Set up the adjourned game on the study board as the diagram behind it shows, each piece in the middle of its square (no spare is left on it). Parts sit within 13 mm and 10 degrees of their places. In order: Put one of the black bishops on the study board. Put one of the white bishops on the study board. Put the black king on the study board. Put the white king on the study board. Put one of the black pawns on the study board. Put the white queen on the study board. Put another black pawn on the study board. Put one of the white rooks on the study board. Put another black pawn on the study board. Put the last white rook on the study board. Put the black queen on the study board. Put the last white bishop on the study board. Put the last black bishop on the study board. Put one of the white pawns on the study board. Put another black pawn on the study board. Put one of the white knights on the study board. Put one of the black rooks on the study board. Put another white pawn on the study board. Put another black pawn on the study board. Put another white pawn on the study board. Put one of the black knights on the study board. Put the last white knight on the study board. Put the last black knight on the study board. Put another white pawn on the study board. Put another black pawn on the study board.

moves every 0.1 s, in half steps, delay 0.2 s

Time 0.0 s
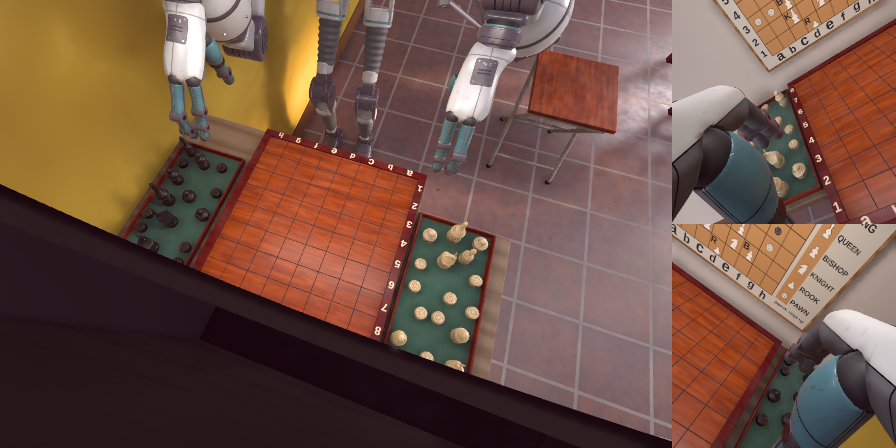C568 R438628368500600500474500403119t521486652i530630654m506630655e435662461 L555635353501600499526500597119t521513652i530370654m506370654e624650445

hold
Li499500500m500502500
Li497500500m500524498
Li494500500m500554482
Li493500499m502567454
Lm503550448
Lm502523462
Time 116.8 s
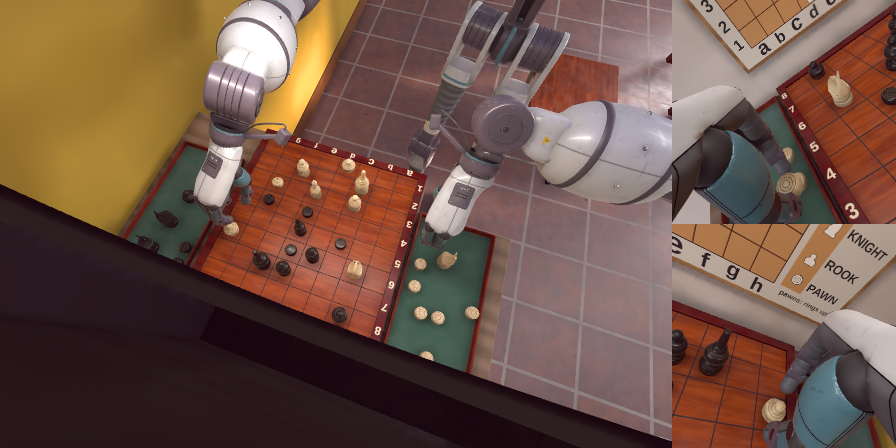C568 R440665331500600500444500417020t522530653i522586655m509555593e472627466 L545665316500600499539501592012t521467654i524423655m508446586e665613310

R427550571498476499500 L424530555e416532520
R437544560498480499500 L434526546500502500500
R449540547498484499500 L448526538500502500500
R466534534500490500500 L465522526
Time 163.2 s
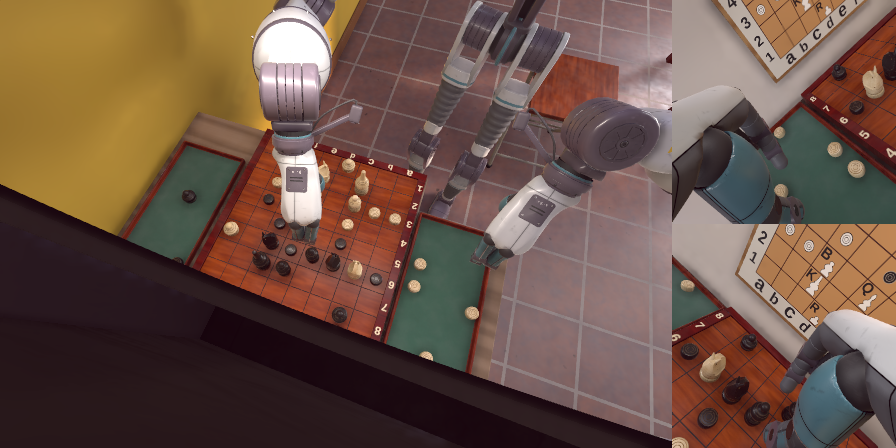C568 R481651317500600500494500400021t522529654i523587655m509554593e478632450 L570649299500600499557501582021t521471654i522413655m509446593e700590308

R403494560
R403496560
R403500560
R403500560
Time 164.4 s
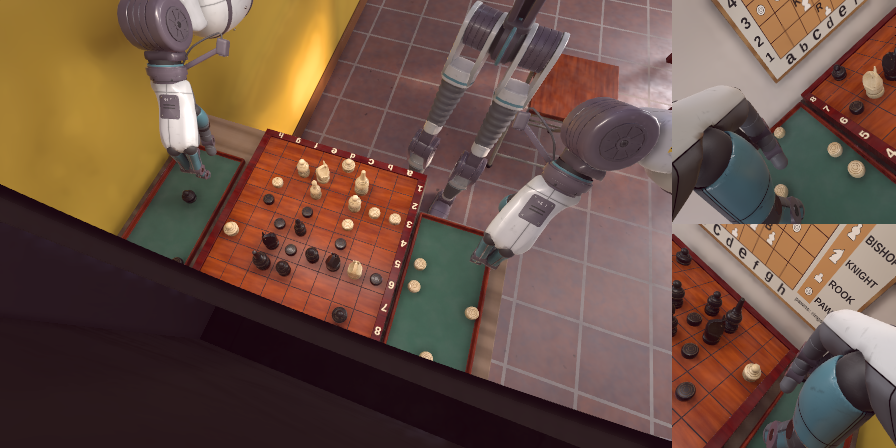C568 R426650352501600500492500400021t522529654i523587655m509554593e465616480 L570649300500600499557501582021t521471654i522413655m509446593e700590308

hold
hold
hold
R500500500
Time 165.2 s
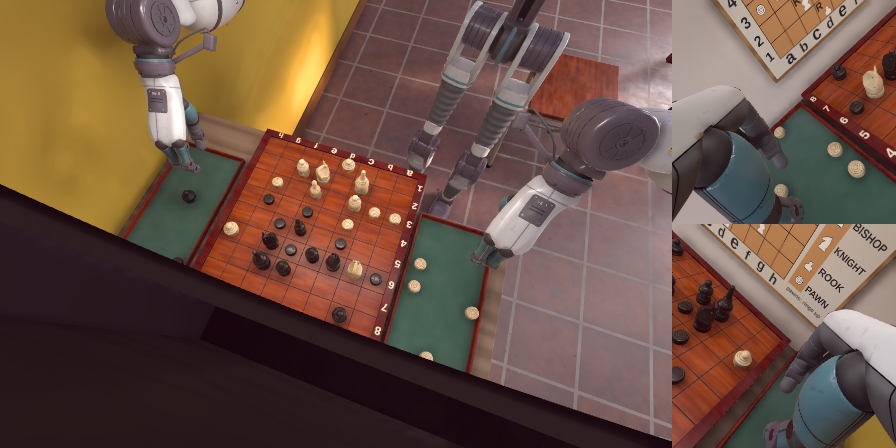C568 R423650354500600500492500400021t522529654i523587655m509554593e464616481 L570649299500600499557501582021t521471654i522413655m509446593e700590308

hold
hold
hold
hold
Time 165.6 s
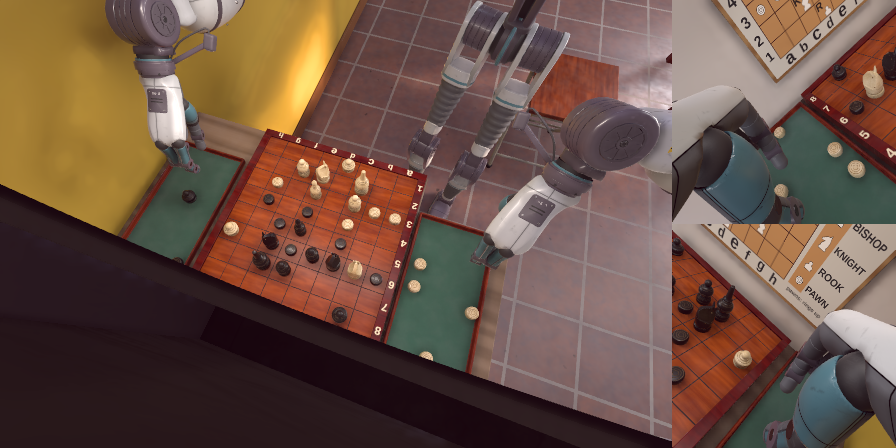C568 R423650354500600500492500400021t522529654i523587655m509554593e464616481 L570649299500600499557501582021t521471654i522413655m509446593e700590308

done
